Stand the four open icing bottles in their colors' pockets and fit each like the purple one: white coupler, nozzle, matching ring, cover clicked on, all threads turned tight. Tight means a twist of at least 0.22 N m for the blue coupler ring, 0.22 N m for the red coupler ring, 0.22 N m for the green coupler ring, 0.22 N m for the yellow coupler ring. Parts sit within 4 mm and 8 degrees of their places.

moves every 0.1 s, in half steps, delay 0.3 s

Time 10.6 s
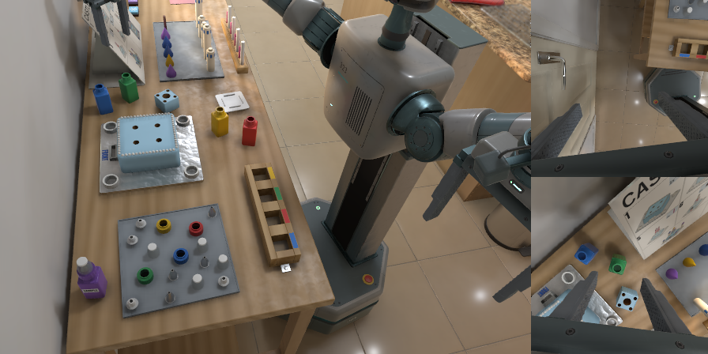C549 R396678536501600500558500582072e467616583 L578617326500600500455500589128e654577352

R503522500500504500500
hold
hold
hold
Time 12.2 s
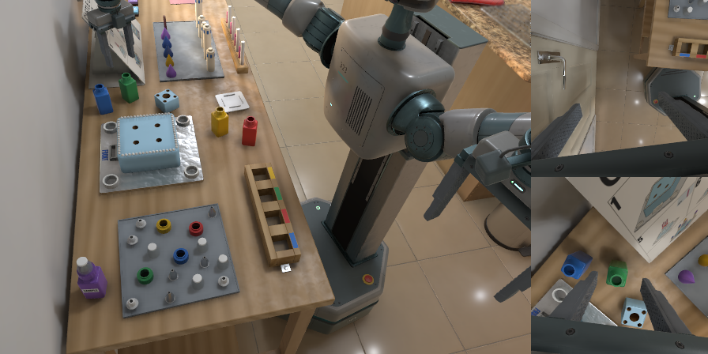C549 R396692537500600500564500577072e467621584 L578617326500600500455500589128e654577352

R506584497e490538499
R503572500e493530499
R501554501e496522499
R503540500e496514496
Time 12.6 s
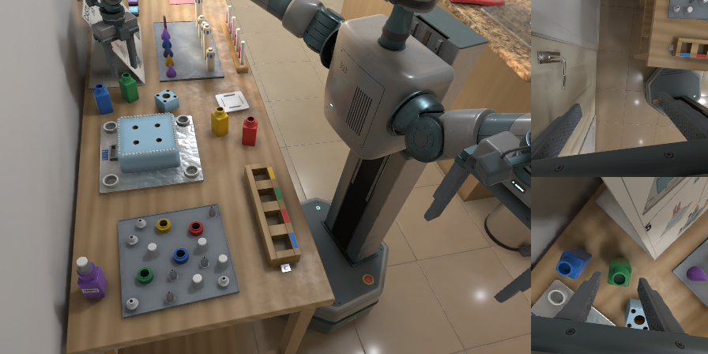C549 R399701533500600500566500575062e466625585 L578617326500600500455500589128e654577352

R503524500
hold
hold
R501498501500500500477
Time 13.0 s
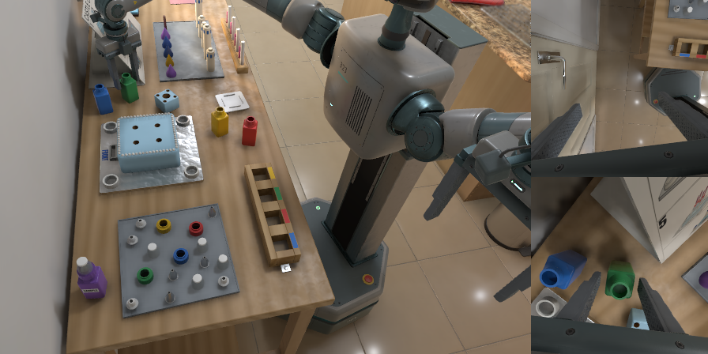C549 R399712533500600500566500575062e465630585 L578617326500600500455500589128e654577352

hold
hold
hold
hold
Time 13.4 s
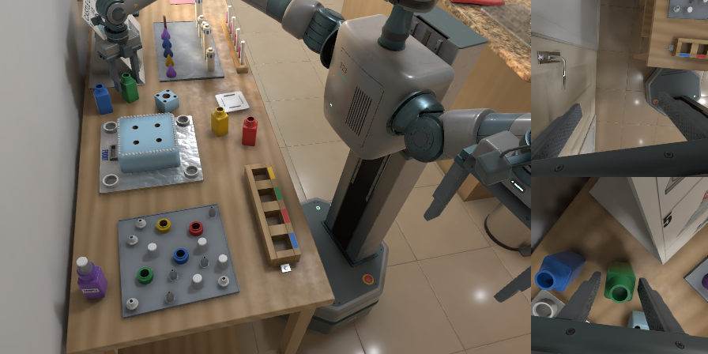C549 R399714533500600500566500575052e465630584 L578616326500600500455500589128e654577352

hold
R503470500500500500504
R504440498
R511402491499498501500
R523382481500494500500
R544382464500486500500
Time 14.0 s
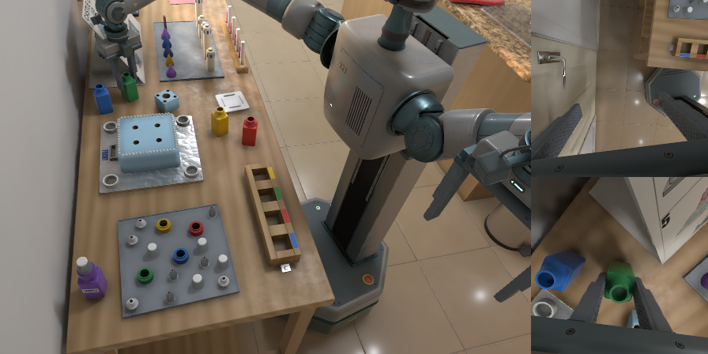C549 R399712533500600500566500575043e465630584 L578616326500600500455500589128e654577352

R564396445500480500500e510456498
R583424427500478500500e508462497
R596450417500478500500e504464490
R603474412501476499500
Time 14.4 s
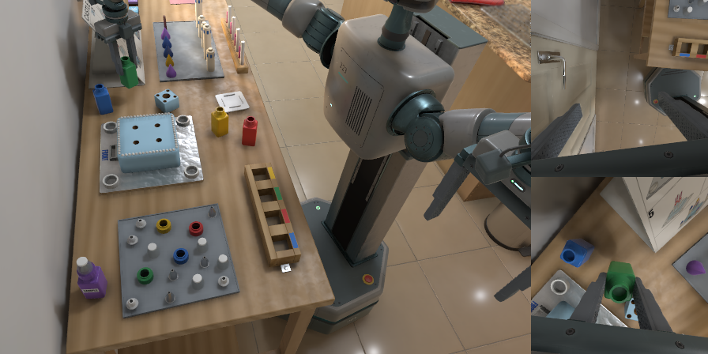C549 R403694529500600500563500578043e467624586 L578616326500600500455500589128e654577352

R605488409501476499500
R608496406499476499500
R608500406499476499500
R610500408499476499500e483476457
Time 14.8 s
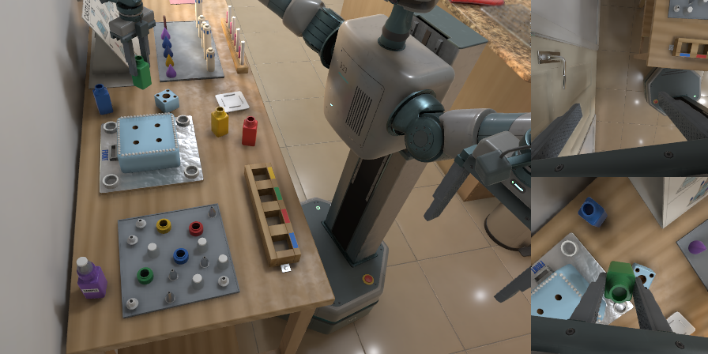C549 R418686515499600500552500586043e468618585 L578617326500600500455500589128e654577352

R608500406499476499500e481468447
R608498406499476499500
R608498406499476499500
R608498406500476497500
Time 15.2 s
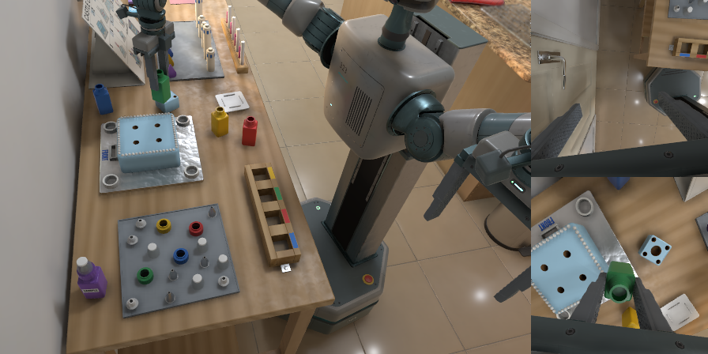C549 R436686500499600500539500592043e466615580 L578616326500600500455500589128e654577352

R608500406500476497500e475466412
R608500406499476499500e478464403
R608500406499476499500e480464397
R608500406499476499500e483466389
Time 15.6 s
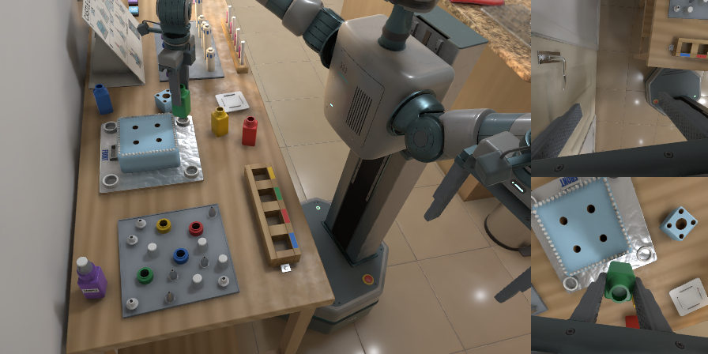C549 R454685484499600501526500597043e463610570 L578617326500600500455500589128e654577352

R608500406499476499500e485468380
R610500408499476499500e491470374
R608500406499476499500e498472370
R608502406499476499500e503474367
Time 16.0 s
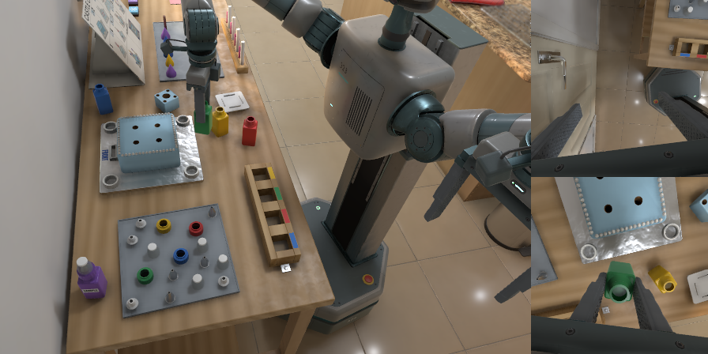C549 R471686468499600501512500599043e459603553 L578617326500600500455500589128e654577352

R607502408499476499500e510480362
R607504408499478499500e517482361
R607506411500478497500e523488360
R607508411499476499500e531492360
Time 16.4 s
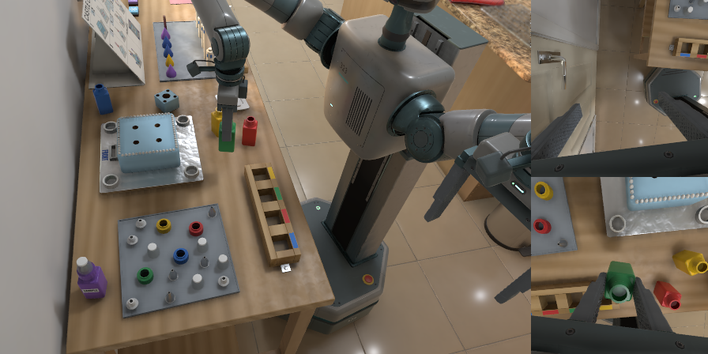C549 R489686452499600500498500600043e459598531 L578617326500600500455500589128e654577352

R604510414499476499500e534498366
R586516427499480499500e531506387
R564520448499484499500e525512414
R536516470
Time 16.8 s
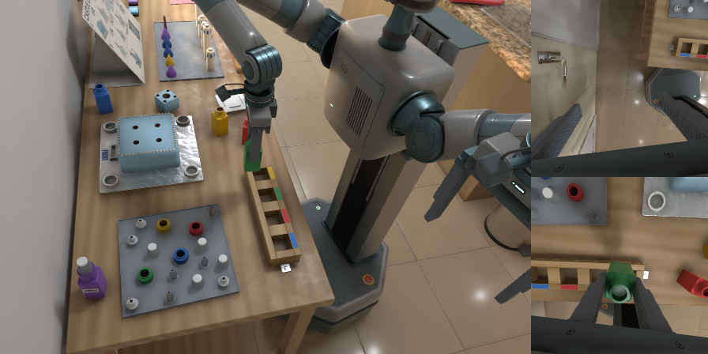C549 R507688436499600501485499599043e462595506 L578617326500600500455500589128e654577352

hold
hold
hold
hold
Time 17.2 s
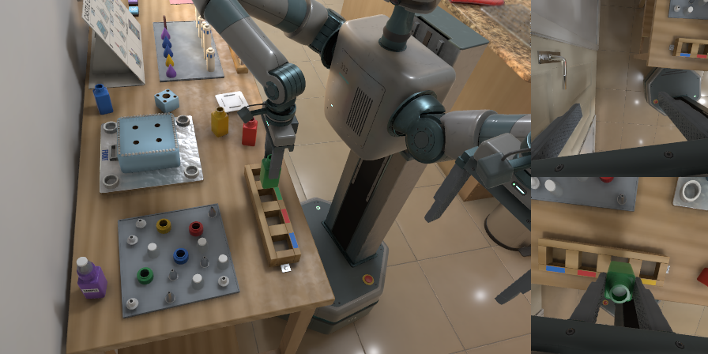C549 R518691427500600500476500597043e467596490 L578617326500600500455500589128e654577352

hold
hold
hold
R500498506
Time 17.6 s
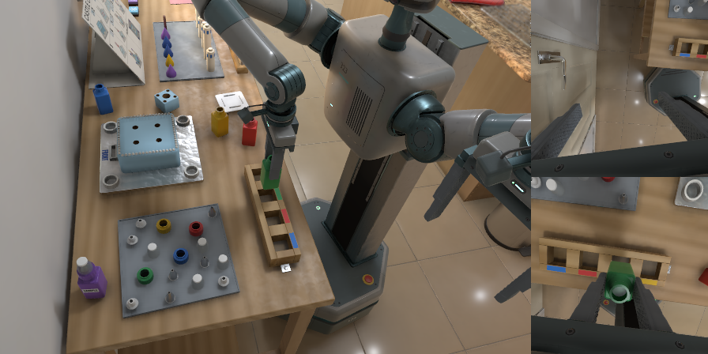C549 R518691427500600500476500597043e467596490 L578617326500600500455500589128e654577352

hold
R500498506
hold
hold
hold
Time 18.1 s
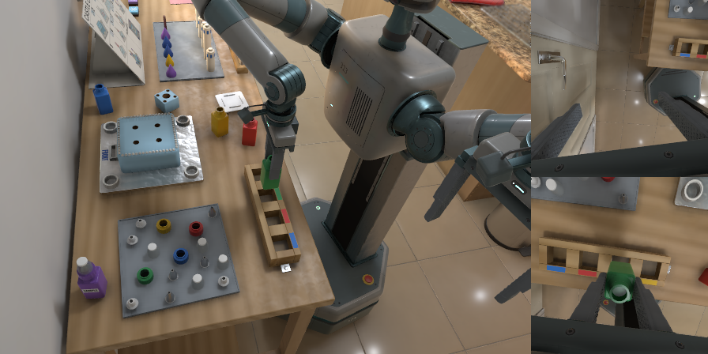C549 R517691427500600500476500597043e467596490 L578617326500600500455500589128e654577352

R500520503500500500506
R502544504
R502562504
R502564504
R500556503e495530479
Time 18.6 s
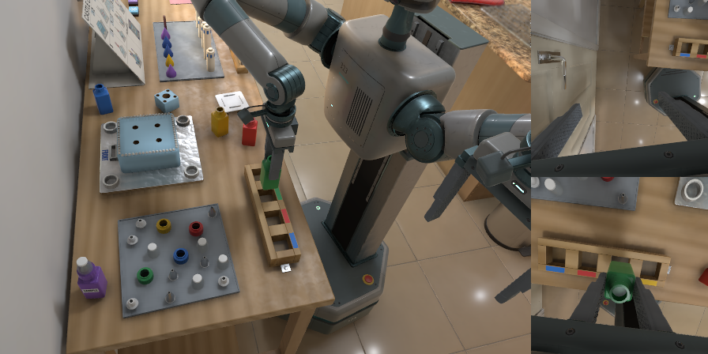C549 R517693427500600500476500597043e467596490 L578617326500600500455500589128e654577352

R500546503
R500538503
R503536503
R501534501
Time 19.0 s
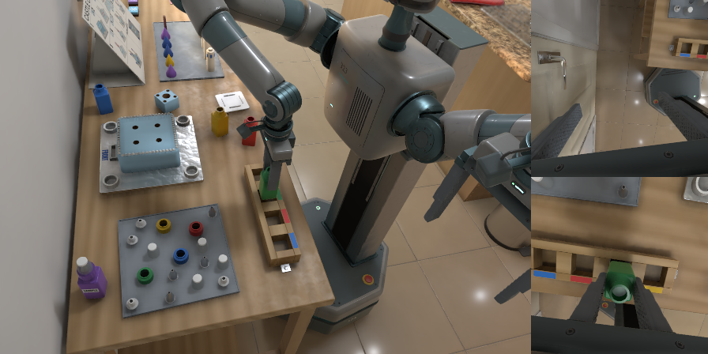C549 R517703427500600500476500597043e465603486 L578617326500600500455500589128e654577352

R502530504
R500520503
hold
hold
